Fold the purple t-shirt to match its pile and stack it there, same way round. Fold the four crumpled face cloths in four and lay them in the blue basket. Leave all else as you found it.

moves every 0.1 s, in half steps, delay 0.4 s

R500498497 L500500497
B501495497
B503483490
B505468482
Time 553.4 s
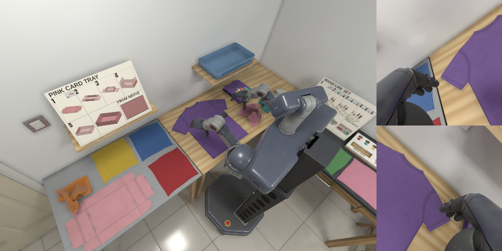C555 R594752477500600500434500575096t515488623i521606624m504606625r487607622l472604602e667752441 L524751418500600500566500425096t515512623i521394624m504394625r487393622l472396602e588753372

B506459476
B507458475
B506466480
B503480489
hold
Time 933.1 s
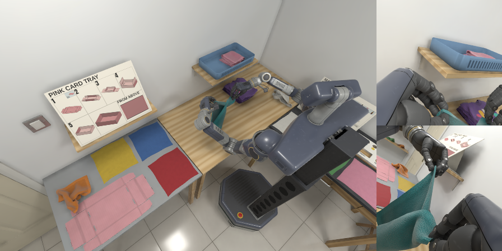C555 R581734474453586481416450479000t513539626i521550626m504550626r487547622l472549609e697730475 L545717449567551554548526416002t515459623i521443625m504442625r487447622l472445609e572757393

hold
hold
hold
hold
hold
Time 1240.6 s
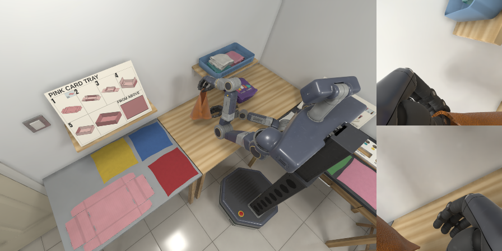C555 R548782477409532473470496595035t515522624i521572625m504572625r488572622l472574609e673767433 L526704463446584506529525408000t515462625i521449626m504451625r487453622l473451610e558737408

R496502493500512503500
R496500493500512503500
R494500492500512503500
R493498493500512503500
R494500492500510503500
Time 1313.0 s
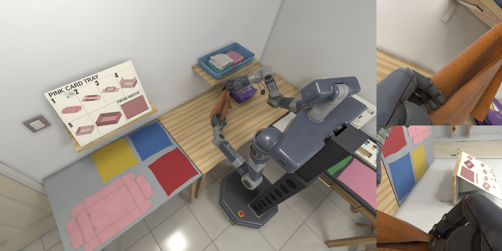C555 R568710472447567552426493433000t516541625i522553626m503550625r487546621l472549609e655737474 L566765459565531570572503431025t515473624i521433625m504432625r488434621l473432609e597768344

Lt501492498i500504499m500503499
Lt500499500i500501500m500501500r500504500l500504500
Li500501501m500502501r500502500l500503500
Lt499501502i500502501m500503501r500504500l500505500
Lt499499501i500504500m500505500r500504500l500505500
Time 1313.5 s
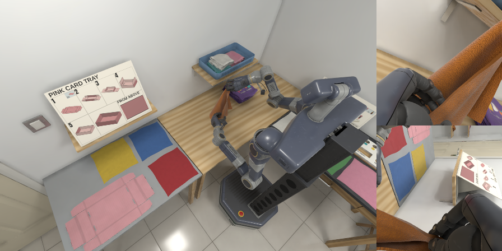C555 R568710472447567552426493433000t516541625i522553626m503550625r487546621l472549609e655737474 L566764459565531570572504431019t515470624i521436625m504435625r488436621l473434609e597768344

Lt500497501i500506500m500506500l500505500
Lt500495500i500506500m500505500r500504500l500505500
Lt500495500i500505500m500505500r500504500l500505500
Lt500494500i500506500m500506500r500504500l500505500
Lt500495500i500506500m500506500r500504500l500506500
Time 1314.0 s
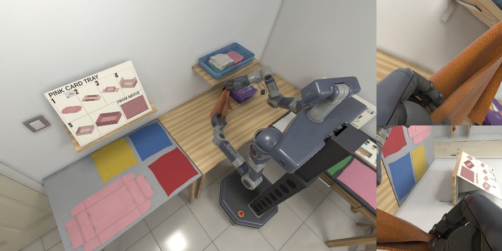C555 R568710472447567552426493433000t516541625i522553626m503550625r487546621l472549609e655737474 L566764459565531570572504431012t515467625i521440625m504440625r488441621l472440609e597768344

Lt500494500i500507499m500506500r500504500l500506500
Lt500491499i500507498m500506499r500505500
Lt500492498m500502499r500506500
Lt501486496i499510497m500504498
Lt502479492i498513495m501506497
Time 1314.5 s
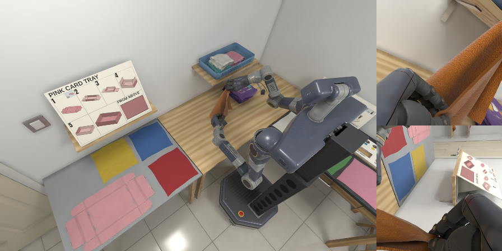C555 R568710472447567552426493433000t516541625i522553626m503550625r487546621l472549609e655737474 L566764459565531570572504431000t515463626i521446627m504448626r488446621l472448610e597768344

Lt502476491i498515495m501507497
R503498500497502500500 L500498494499500501500t502477491
R507500501492506500500 L496496490497500506500
R511502503487508501500 L494494486496500507500
R513502504487510501500 L493494484494500508500
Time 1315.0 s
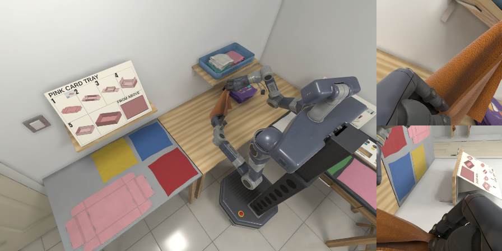C555 R568710472447567552426493433000t516541625i522553626m503550625r487546621l472549609e655737474 L566764459565531570572504431000t515462626i521448626m504450626r488453621l472451609e597768344

R513502504486512500500 L492494483496502510500
R513502504483514500500 L490492482496502510500
R513504504482514501500 L490490482494500511500
R514506506482514501500 L492488480493500513500
R514506506479514501500 L490488479493502513500
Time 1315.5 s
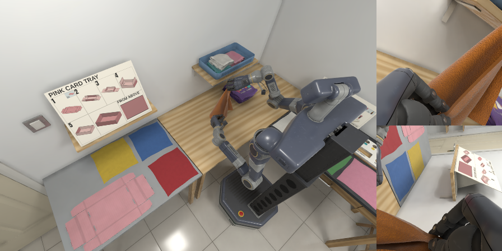C555 R570711473450571549422486439000t516541625i522553626m503551625r487546621l472549609e656739473 L564764456563537568572505431000t515462626i522449626m504450626r488453621l472451609e598768344

R514508506479516501500 L490486479493502513500
R517508506479516501500 L490484479493502513500
R517510506477518500500 L489484477493500513500
R516512504476518501500 L489482477494500514500
R516512504476518501500 L490482479493502516500
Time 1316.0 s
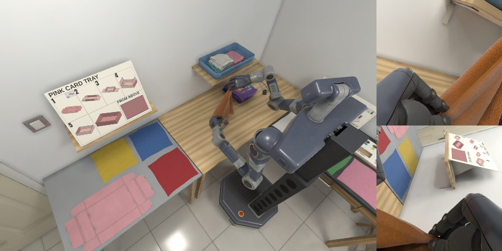C555 R573713475455579541415475454000t516541625i522553626m503551625r487546621l472549609e657742471 L561761451559548565570509430000t515462626i522449626m504450626r488453621l472451609e598768345

R516514504476518501500 L490480479492502514500
R516514504476518501500 L490480479492502514500
R516516504476518501500 L489478480492502514500
R516516501476518501500 L490478482493500516500
R514518500475520500500 L493476482493500516500
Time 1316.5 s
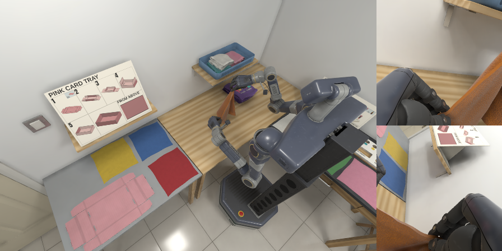C555 R578717476460587528409466478000t515541625i522553626m503551625r487546621l472549609e659746467 L557757445552561560568514428000t515462626i522449626m504450626r488453621l472451609e597769348

R514518500475520500500 L493476482492502514500
R514518500476518501500 L492476483492502514500
R513520501476518501500 L493478484493502516500
R511520500476518501500 L494478486493502516500
R511520497479516501500 L496476487492502514500
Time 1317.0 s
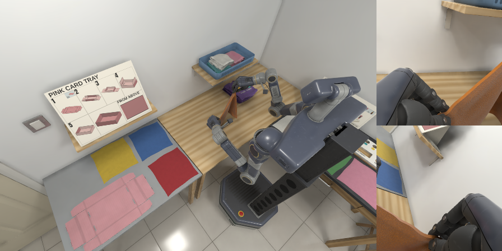C555 R582722477463592513407462503000t515541625i522553626m503551625r487546621l472549609e661751463 L554751440543572555565518426000t515462626i522449626m504450626r488453621l472451609e595769354

R510520496479516501500 L499476487492500514500
R510518496479516501500 L499476487493500513500
R508518494479516501500 L497476489493502513500
R507518496480516500500 L497478492493502513500
R507518496480514500500 L497480492494500511500
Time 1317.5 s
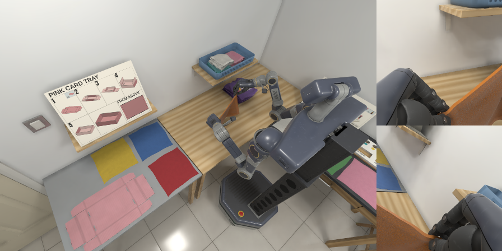C555 R585728476463593499410464527000t515541625i522553626m503551625r487546621l472549609e663756457 L552746436532581549562521424000t515462626i522449626m504450626r488453621l472451609e592769363

R507518496482514501500 L500480492494500511500
R506516494484512501500 L501482493494502508500
R506514494484512501500 L500482494494502508500
R506512494486510500500 L500484494496500510500
R504512496489510500500 L501486496497500508500
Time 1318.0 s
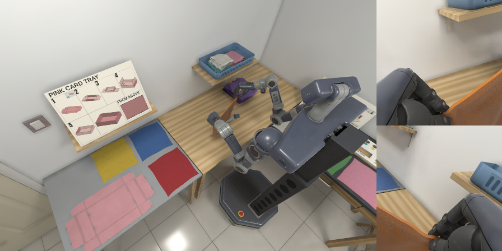C555 R586733475461591487416470545000t515541625i522553626m503551625r487546621l472549609e665760451 L550740433523587544559523423000t515462626i522449626m504450626r488453621l472451609e587768371

R503508494492506500500 L501490496
R501502496 L500494497499500501500
hold
L501500499
hold
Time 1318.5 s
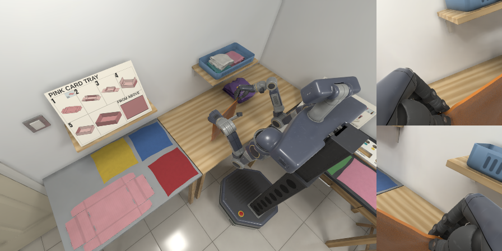C555 R587737474459589480421476556000t515541625i522553626m503551625r487546621l472549609e666762447 L550737432517590540557524421000t515462626i522449626m504450626r488453621l472451609e584766376

hold
hold
hold
hold
hold
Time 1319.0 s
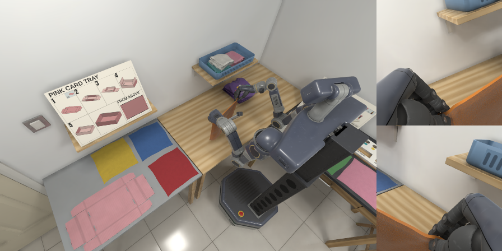C555 R587737474459589479421476556000t515541625i522553626m503551625r487546621l472549609e666762447 L550737432517590540557524421000t515462626i522449626m504450626r488453621l472451609e584766377

hold
hold
hold
hold
hold
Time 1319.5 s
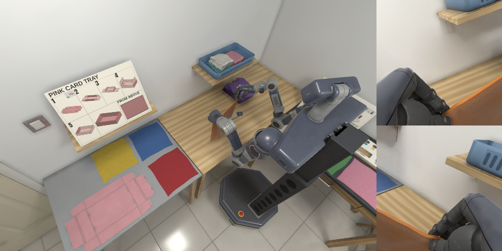C555 R587737474459589479420476556000t515541625i522553626m503551625r487546621l472549609e666762447 L550737432517590540557524421000t515462626i522449626m504450626r488453621l472451609e584766377

hold
hold
hold
hold
hold
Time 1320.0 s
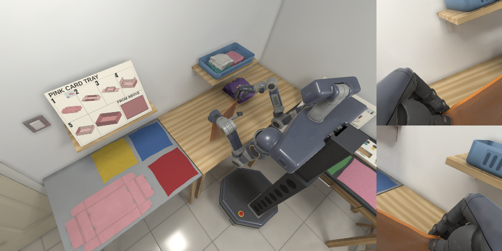C555 R587737474459589479420476556000t515541625i522553626m503551625r487546621l472549609e666762447 L550737432517590540557524421000t515462626i522449626m504450626r488453621l472451609e584766377

hold
hold
hold
hold
hold
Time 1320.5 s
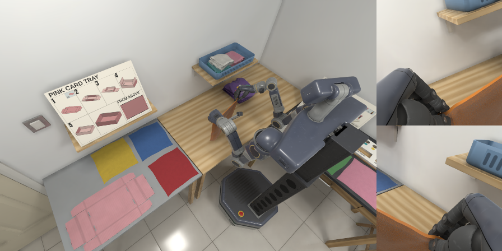C555 R587737474459589479420476556000t515541625i522553626m503551625r487546621l472549609e666762447 L550737432517590540557524421000t515462626i522449626m504450626r488453621l472451609e584766377

hold
hold
hold
hold
hold
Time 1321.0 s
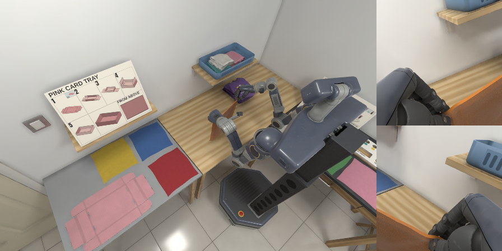C555 R587737474459589479420476556000t515541625i522553626m503551625r487546621l472549609e666762447 L550737432517590540557524421000t515462626i522449626m504450626r488453621l472451609e584766377

hold
hold
hold
R494506506499500499500 L494506506499500499500
R487514513 L486514511497500497500
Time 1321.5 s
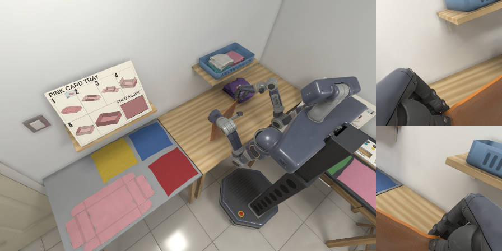C555 R587737474459589479420476556000t515541625i522553626m503551625r487546621l472549609e666762447 L550737432517590540557524421000t515462626i522449626m504450626r488453621l472451609e584766377

R483518514497500497500 L483518514497500497500
R483518514 L482516516497500497500
R477512520500502497500 L477512520e499494516
R472508525 L472508525
R467506530500500500500 L469506528
R467508530 L467508527
